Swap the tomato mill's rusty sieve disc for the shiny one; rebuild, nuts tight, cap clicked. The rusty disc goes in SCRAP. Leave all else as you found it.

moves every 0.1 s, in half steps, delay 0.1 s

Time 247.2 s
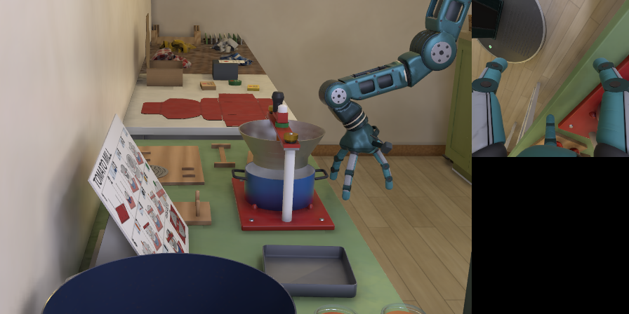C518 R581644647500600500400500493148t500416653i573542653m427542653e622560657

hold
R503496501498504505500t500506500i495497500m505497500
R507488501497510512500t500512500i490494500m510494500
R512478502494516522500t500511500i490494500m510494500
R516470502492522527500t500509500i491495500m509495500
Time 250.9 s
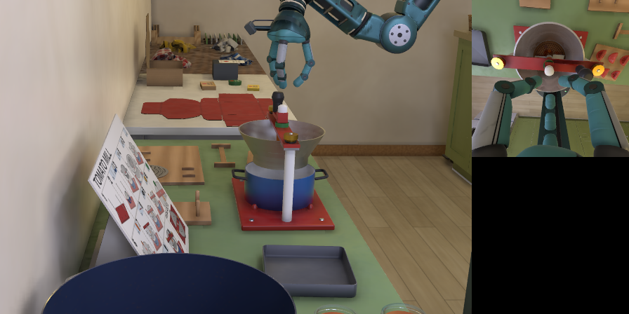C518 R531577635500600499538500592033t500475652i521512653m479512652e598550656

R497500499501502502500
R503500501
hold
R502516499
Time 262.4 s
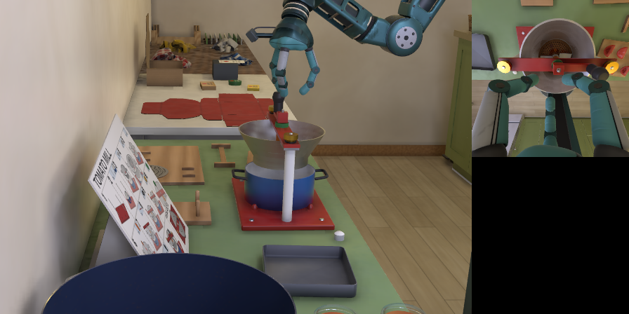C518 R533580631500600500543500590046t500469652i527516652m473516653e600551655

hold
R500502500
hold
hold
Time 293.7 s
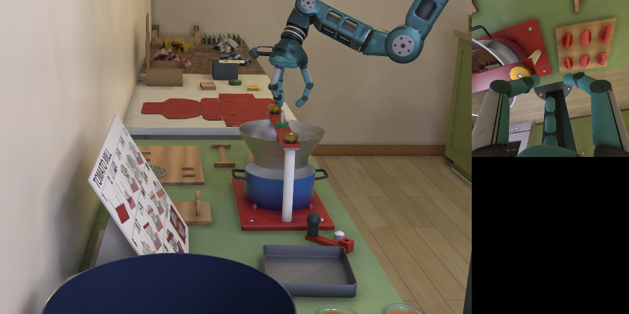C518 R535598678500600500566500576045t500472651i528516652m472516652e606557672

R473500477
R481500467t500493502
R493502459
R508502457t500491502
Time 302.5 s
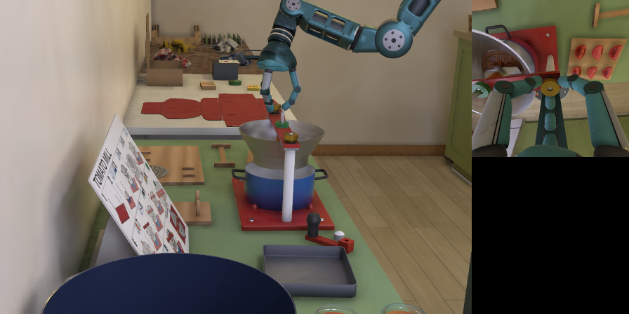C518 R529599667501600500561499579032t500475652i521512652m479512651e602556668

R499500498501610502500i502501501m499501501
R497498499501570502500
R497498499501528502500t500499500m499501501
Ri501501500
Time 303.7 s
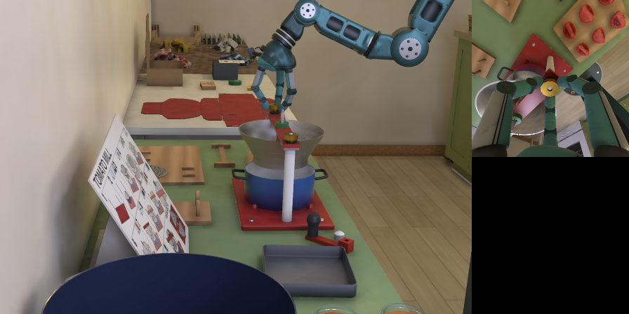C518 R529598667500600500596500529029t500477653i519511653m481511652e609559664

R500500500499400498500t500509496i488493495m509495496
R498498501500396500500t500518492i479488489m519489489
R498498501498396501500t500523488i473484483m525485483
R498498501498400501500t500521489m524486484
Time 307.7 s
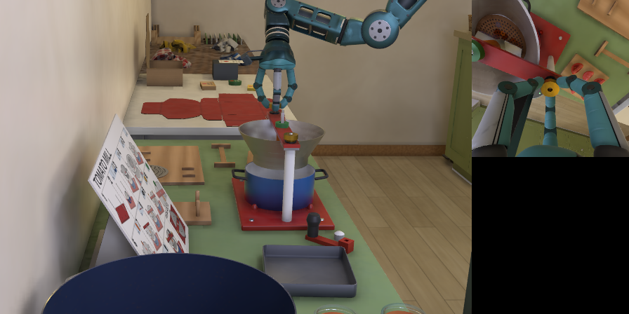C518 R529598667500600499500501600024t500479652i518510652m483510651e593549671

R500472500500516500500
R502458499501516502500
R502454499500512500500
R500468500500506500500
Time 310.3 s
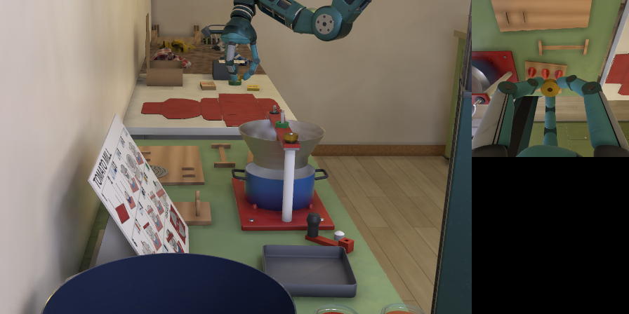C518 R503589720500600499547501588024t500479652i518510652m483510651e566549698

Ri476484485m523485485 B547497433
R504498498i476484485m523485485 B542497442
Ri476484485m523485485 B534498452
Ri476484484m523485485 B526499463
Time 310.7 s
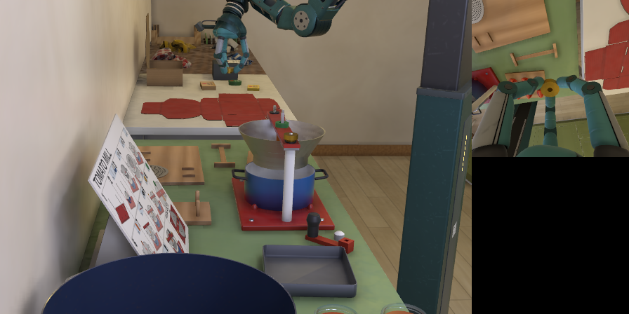C518 R498589750500600499563501578024t500479652i518510652m483510651e555549717

Ri476484484m523485485 B516499478
R502496495i476484485m523485485 B507499490
R501496493i476484485m523485485
Ri476484484m523485485
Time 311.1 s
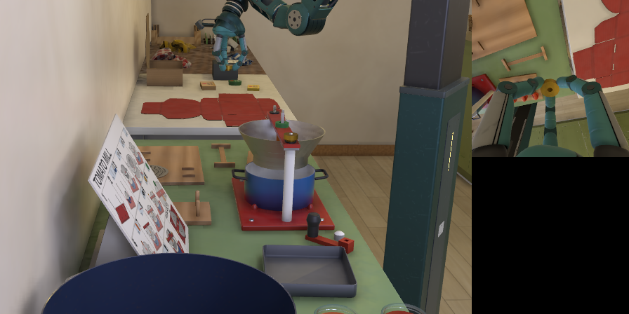C518 R497589759500600499567501574024t500479652i518510652m483510651e552549724

Ri476484484m523485485
Ri476484484m523485485
Ri476483484m523485485
Ri476483484m523485485
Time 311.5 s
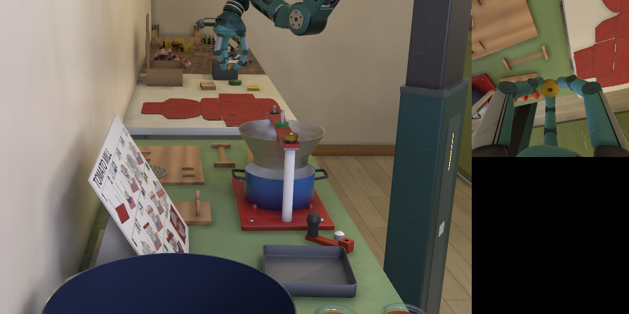C518 R498589758500600499567501574024t500479652i518510652m483510651e552549724

Ri476483484m523485485
Ri476483484m523485485
Ri477483484m523485485
Ri477483485m523485485
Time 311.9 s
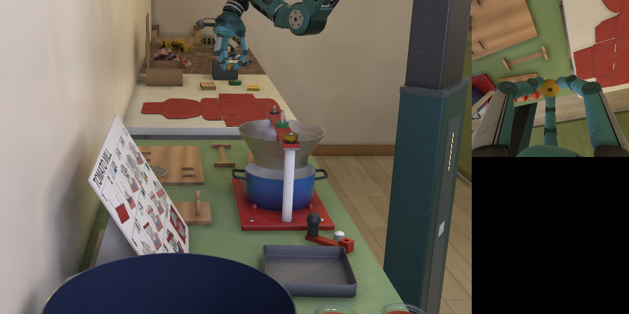C518 R498589758500600499567501574024t500479652i518510652m483510651e552549724

R497506488i477483485m523485485 B500500500
R491514465i477483485m523484485
R486528438502498499500i477483484m523484485
R485542419502494499500i477483484m523484485
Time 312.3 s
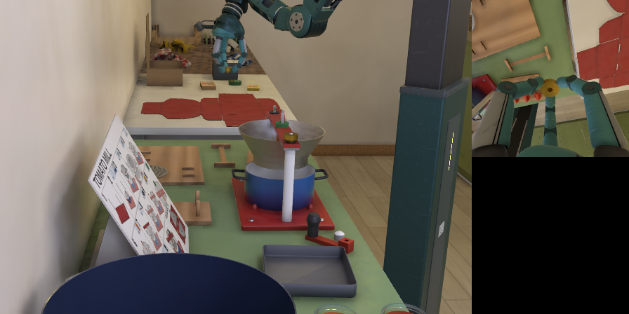C518 R497591754500600499567501574024t500479652i518510652m483510651e552551722

R485554410500490500500i477483485m523484485
R487558410500488500500i477483485m523484485
R491560413500488500500i477483485m523484485
R491560413498488501500i477483485m523484485
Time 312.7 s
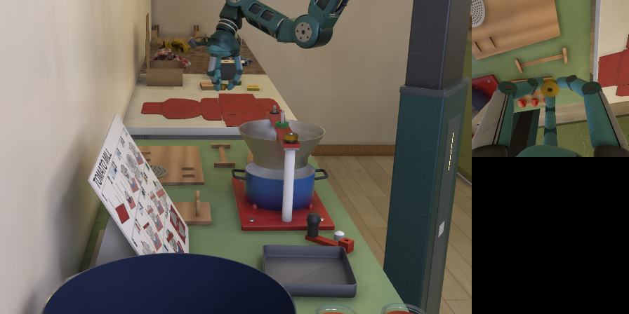C518 R493602735501600500561499579024t500479652i518510652m483510651e555556711

R492560412498488501500i477483485m523484485
R495560413501486502500i477483485m523484485
R500562413501486502500i477483485m523484485
R501564412498486501500i477483485m523484485
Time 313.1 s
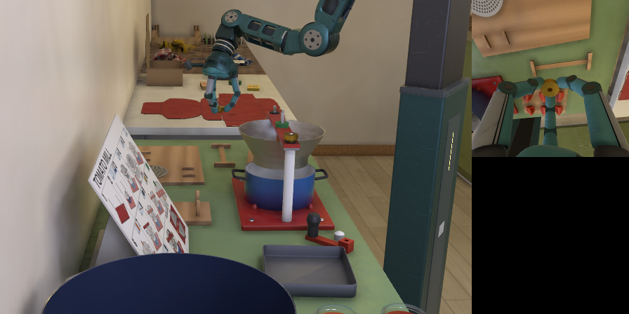C518 R492615717500600501554499584024t500479652i518510652m483510651e559560702

R503564416498486501500i477483485m523484485
R503564416498486501500i477483485m523484485
R506566417500486500500i477483485m523484485
R506566417500486500500i477483485m523484485
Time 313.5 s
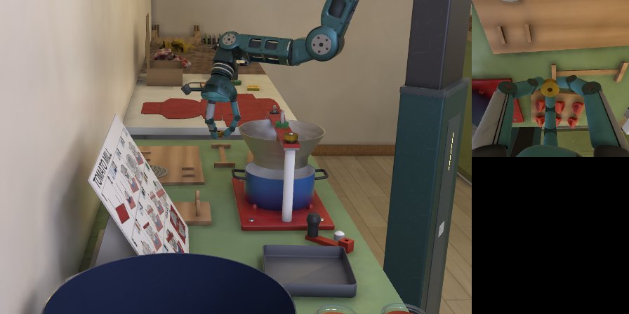C518 R492628700500600500545500589024t500479652i518510652m483510651e562562695

R508568423498488501500i477483485m523484485
R510568426498490501500i477483485m523484485
R508562447i477483485m522484485
R503550472i477483485m522484485
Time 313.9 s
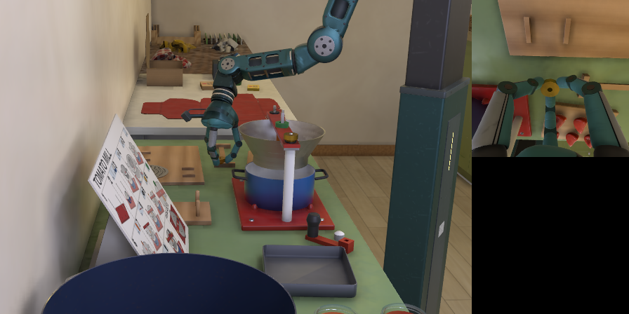C518 R494644683501600500537499593024t500479652i518510652m483510651e561562690

R501536493i477483485m522484485
R500524500i477482485m522484485
R499514503i477482485m522484485
Ri477482485m522484485
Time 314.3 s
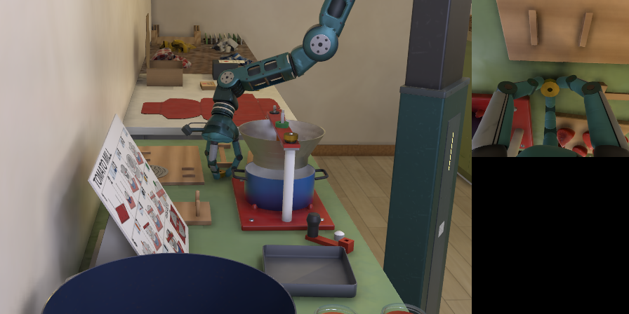C518 R494650682501600500537500593024t500479652i518510652m483510651e558561690

Ri477482485m523484485
Ri477482485m522484485
Ri477482485m522484485
Rt500512495i488490494m512491494
Rt500499500i499500500m501500500
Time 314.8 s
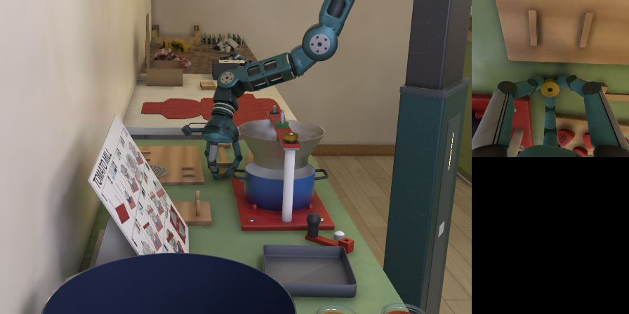C518 R494650682500600499537500593024t500479652i518510652m483510651e558561690

Ri501500500m499500500
R500502500t500498500i501501500m499501500
Rt500499500i502501500m499501500
Rt500497500i502501500m498501500
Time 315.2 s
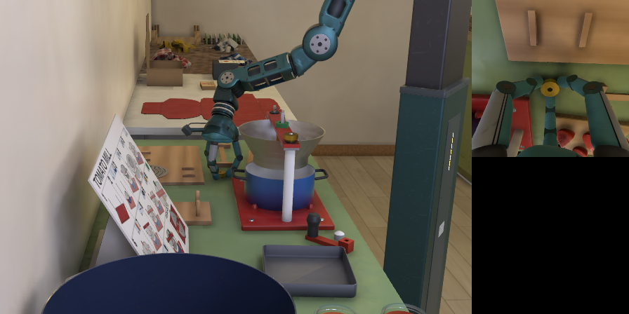C518 R494650682500600500538500593028t500477652i519511652m481511652e558561690

Rt500492500i507504500m493504500
Rt500491500i508505500m492505500
Rt500491500i509505500m491505500
Ri507504501m493504501
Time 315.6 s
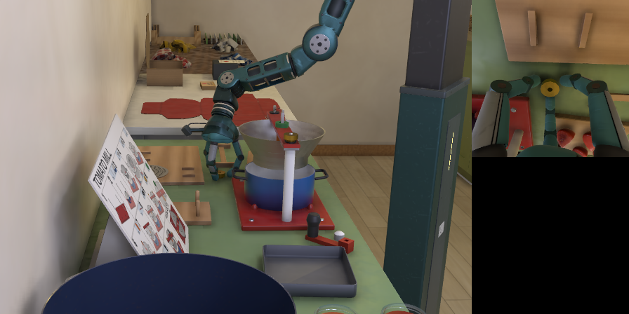C518 R494650682500600500538500593041t500470652i525514652m476514652e558561690

R500500500i503502501m497502501
R500498500t500504499i495497499m505497499
R502482499t500509498i490494497m511494497
R502458499500502500500t500511498i488493496m513493496
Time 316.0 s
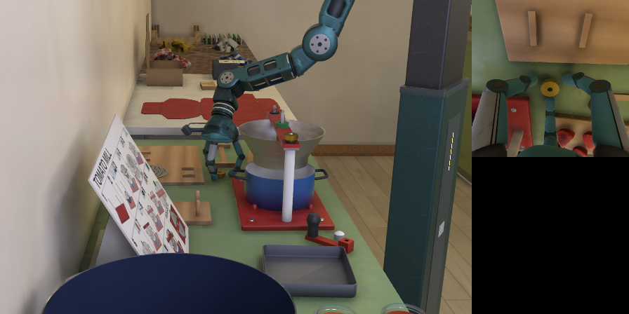C518 R494650682500600500537500593044t500469651i526515652m474515652e558561690

R503430497500508500500
R502408490500514500500t500495502i506504503m493504503
R506398478500518500500
R508396468500518500500
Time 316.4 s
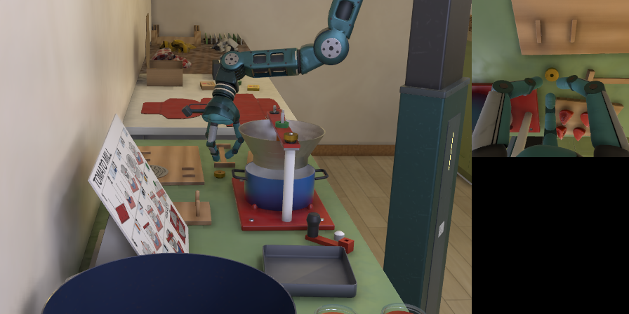C518 R494634680500600500544500590032t500474651i520512650m480511650e565563689

R511400456500516500500t500498501
R513404444499514498500
R517412434499510498500
R522420425499508498500
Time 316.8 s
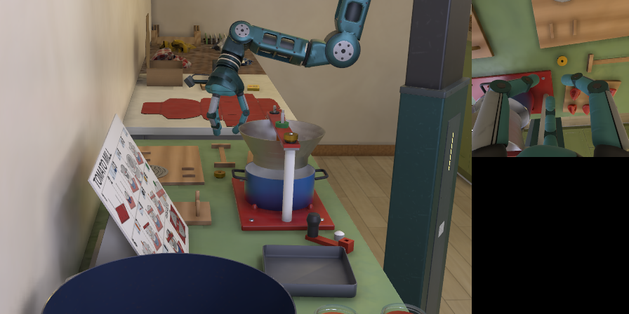C518 R497614671500600500553500585044t500470653i526515652m474515653e571564687

R525428417
R528436414500502500500
R531442410
R537450408499498498500
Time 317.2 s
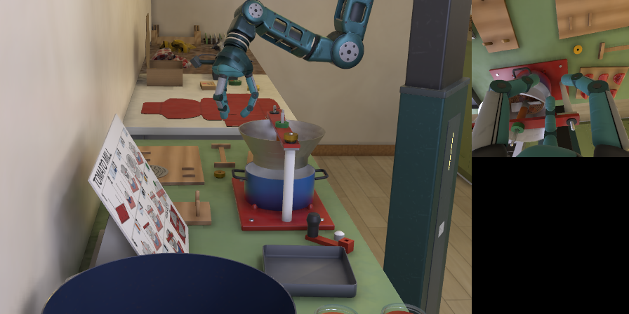C518 R502599654500600500556500583044t500470653i526515652m474515653e572565684

R540456406499496498500
R545460407500494500500
R548464405500492500500
R551470406499490498500
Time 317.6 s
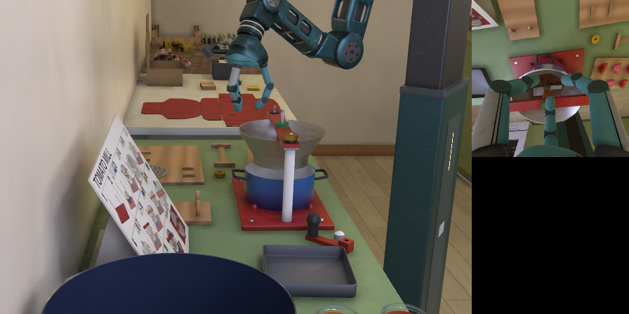C518 R510590634500600501553500585044t500470653i526515652m474515653e570564679

R554476407497488499500
R558480407498486501500
R561486408500486500500
R562492412499484498500
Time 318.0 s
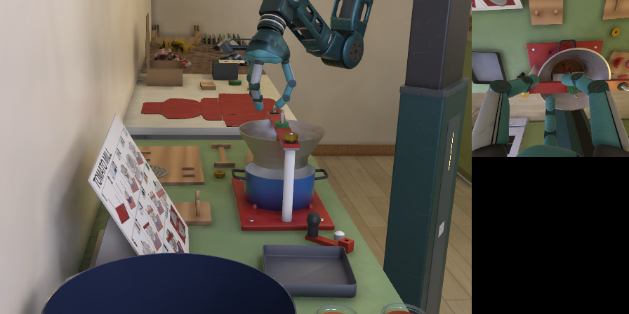C518 R522585615499600500545500589044t500470653i526515652m474515653e569563671

R555504426499484498500
R540520450497488499500
R523524473498492501500
R509516492
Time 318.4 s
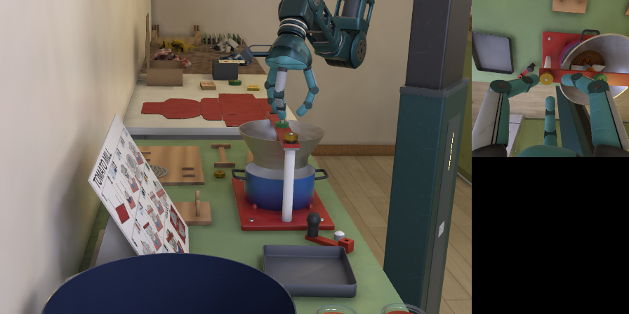C518 R532587601500600500537500593044t500470653i526515652m474515653e570562665

hold
R498500501
hold
R504510498
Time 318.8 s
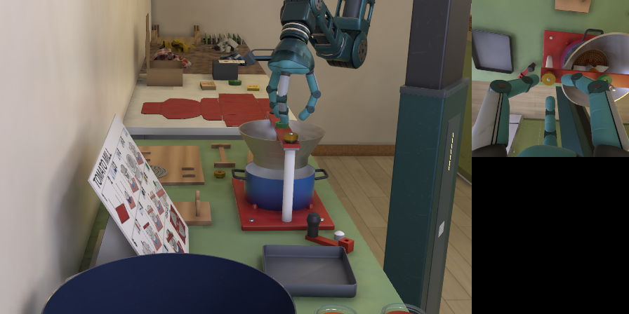C518 R532588601500600500536500593044t500470653i526515652m474515653e571562665

R509530496
R510544498
R506544499
R502534499
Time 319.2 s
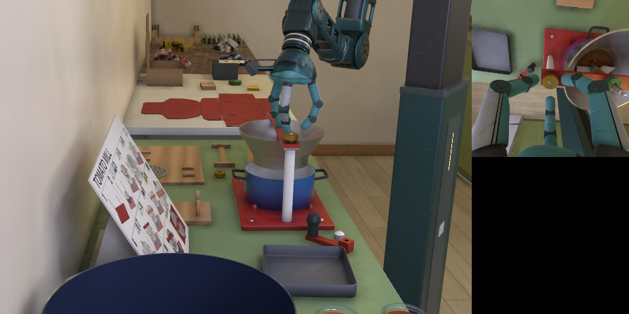C518 R534595600500600500536500593044t500470653i526515652m474515653e573562667

R500526500
R500516500
R500508500499500498500
hold
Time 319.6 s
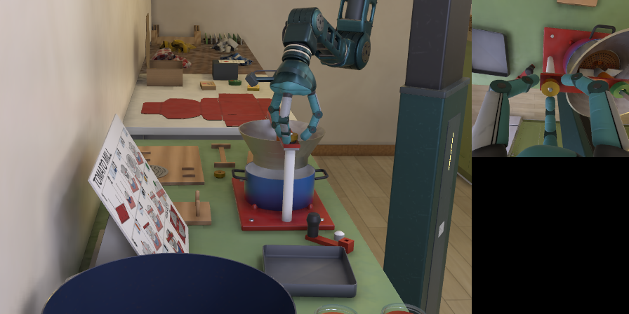C518 R534600600500600500536500593044t500470653i526515652m474515653e574563669

hold
hold
Rt500505500i496498500m505497500
hold
Rt500505500i496498500
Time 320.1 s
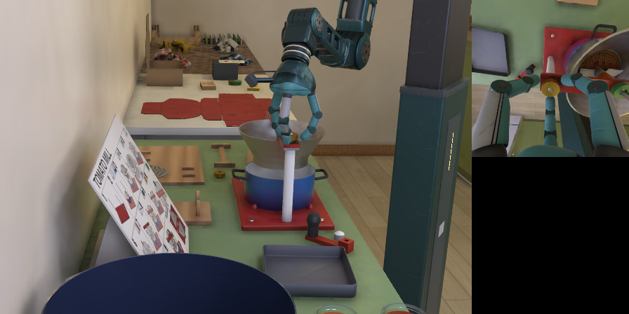C518 R534600600500600500536500593040t500472653i525514652m476514653e574563669

Rt500505500i496498500m505497500
Rt500505500i496498500m505497500
Rt500505500i496498500
Rt500505500i496498500m500500499
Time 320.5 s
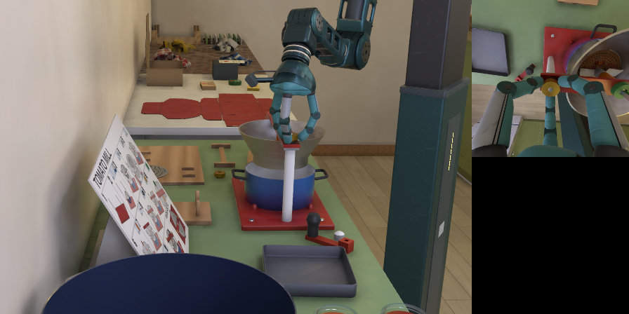C518 R534600600501600500535500593029t500478653i520512653m480511653e574563669

Rt500508497i491495496m511494495
Rt500522488i472484482m530483481
Rt500530481i464479471m539478470
R498500501500492500500i465480472
R498498501500476500500i465480473m536479472
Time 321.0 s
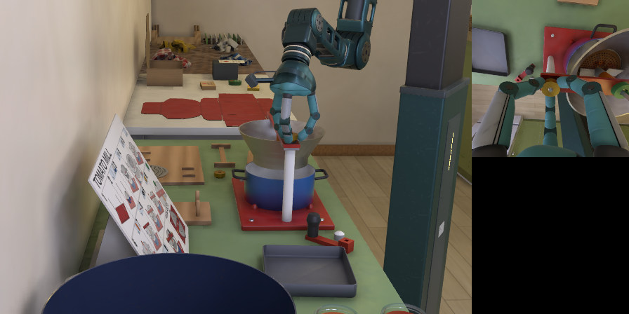C518 R534600600501600500535500594024t500481652i518510652m482510652e574563669

R498498501500450500500
R498498501501418502500t500533478i462479468m539477466
R498498501500396500500t500531480i464480471m538478469
R497498499500386500500t500534476i461478466m541476463
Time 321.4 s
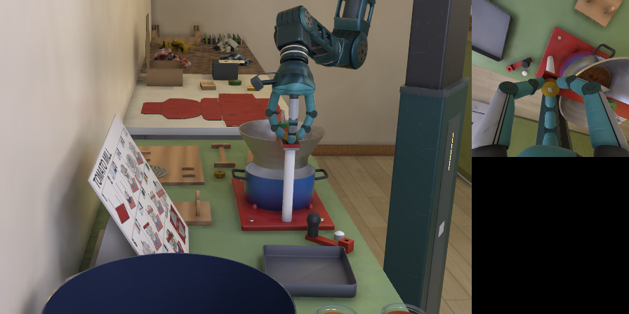C518 R534600600500600500493500600023t500480652i517510651m482510652e572562668

R497498499500386500500t500537473i458476460m544475458
R497498499500386500500t500539471i457475458m545474455
R499498498499410498500
R499498498499452498500
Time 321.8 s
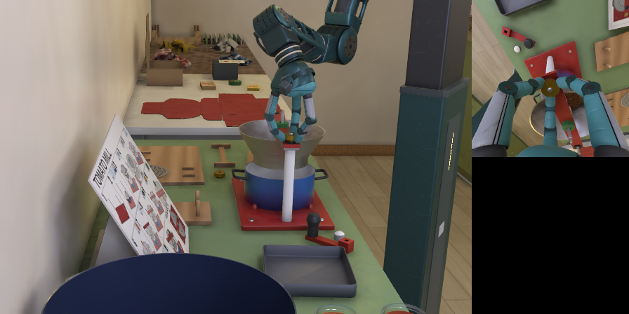C518 R534600600500600500424500565023t500481652i517510651m483510652e563559661

hold
hold
Rt500531480i464479471m537478469
Rt500511495i486492493m515491493
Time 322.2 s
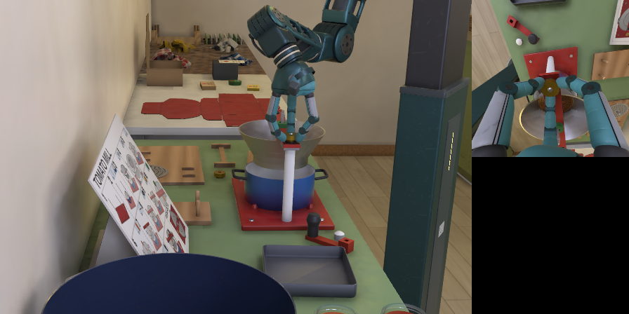C518 R534600600501600500417500555023t500480652i517510651m483510652e561557658

R499498498500502500500t500499500i500500501m500500501
R500498500500504500500t500499500i501500500m499500500
R500498500500518500500t500499499i501501499m499501499
R500500500500536500500t500499499i501501499m499500499
R500500500501566502500t500495500i504503500m496502499
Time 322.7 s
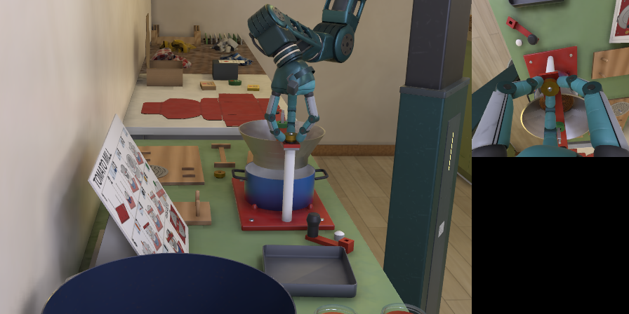C518 R534599600501600500420500560029t500477652i519511652m480512653e561557659

R501500502501594502500t500494500i505503500m496503499
R501500502500608500500t500494501i504502501m496502500
R501500502498610501500t500498500m498501500
R503500501498612501500
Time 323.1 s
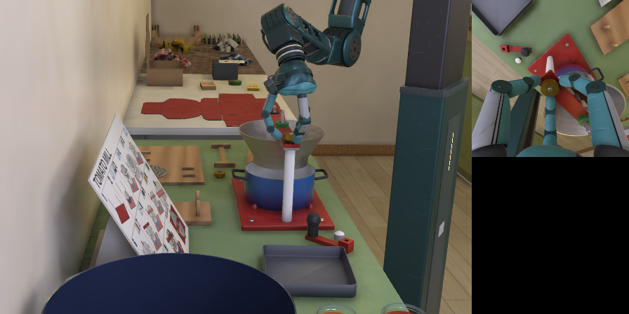C518 R533599600500600501467499594039t500472652i523513652m476514652e568561665

R502500499500604500500t500501500
R501500497500568500500
hold
hold
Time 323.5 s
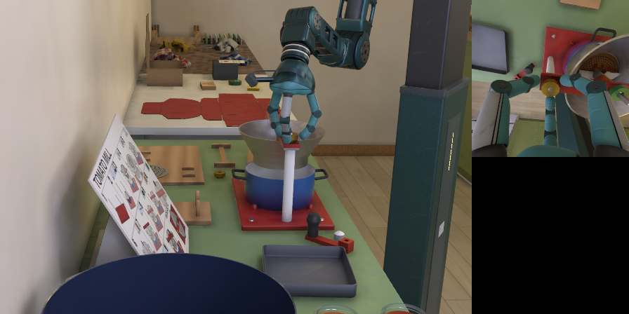C518 R534599600500600500534500594040t500472652i524514652m475514652e574563668

hold
hold
hold
Rt500505500i496498500m504498500
hold
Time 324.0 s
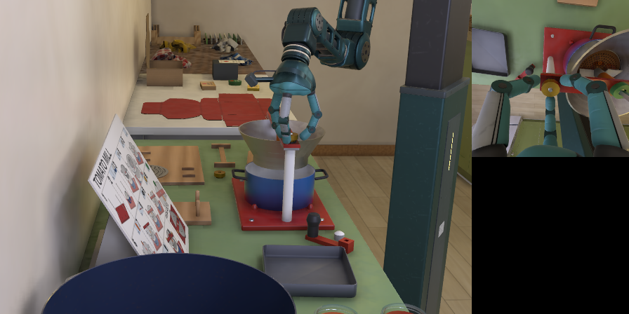C518 R534599600500600500535500594040t500472652i524514652m475514652e574563669

Ri496497500
Rt500505500i496497500m504498500
Ri496497500m504498500
Rt500504500i499500500
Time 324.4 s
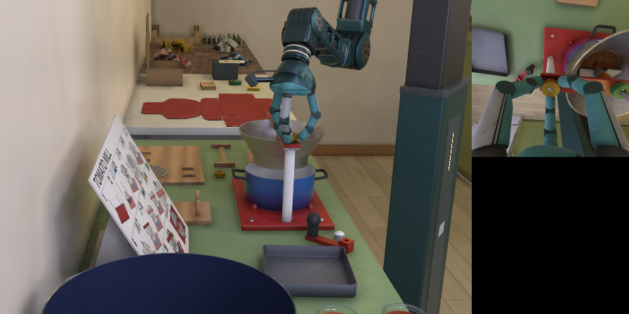C518 R534600600500600500535500594030t500477652i520512653m479512652e574563669

Rt500507497i490494495m509495496
Rt500523487i470483480m528484481
Rt500535476i458476462m541476463
Rt500529482i464479471m536479472
R503498501498492501500t500527483i466480473m535480473
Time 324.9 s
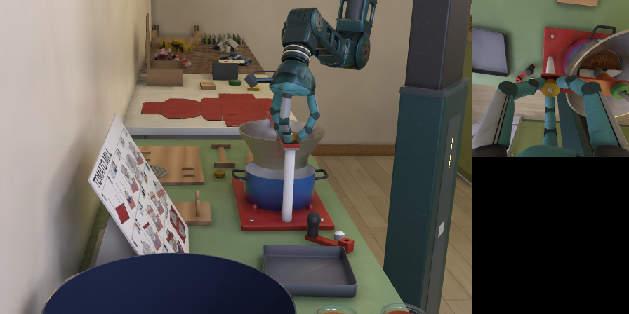C518 R533600600500600500535500594023t500481651i517510652m481511651e574563669

R503498501498478501500t500526484
R503498501500450500500t500528483i464479471m537479471
R501498502502418499500t500532479i461478465m540477465
R501498502502396499500t500535475i458476459m543475459
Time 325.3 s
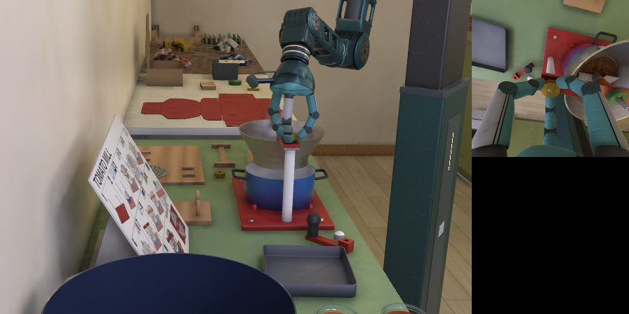C518 R533600600500600500519500598023t500481651i517510651m481511651e573563668

R501498502500388500500t500537473i456475456m544474456
R502498504499386498500t500536473i457475457
R500498504499386498500
R500498504499410498500
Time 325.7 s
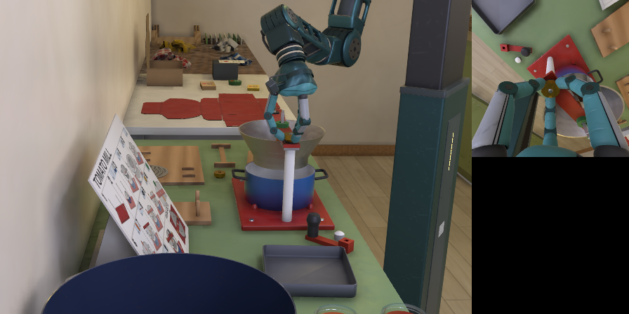C518 R534600599500600500446500584022t500482651i516509651m481511651e565560663

R500498504500452500500
hold
hold
Rt500528482i464480471m537479470
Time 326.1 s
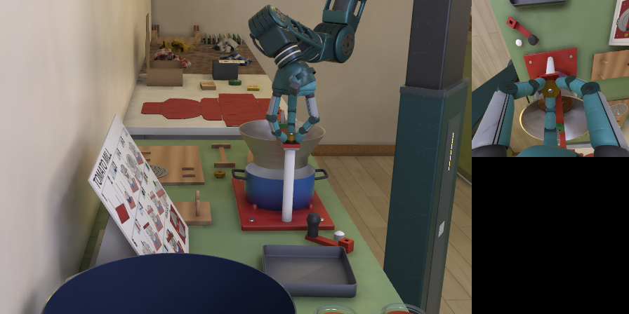C518 R534600599500600500417500555022t500482651i516509651m481511651e561557658

R497496503t500510495i486492493m515492493
R500494504500502500500t500499500i500500501m500500501
R500494504500506500500t500499500i501500500m499500500
R499496503500518500500t500499499i501500499m499501499
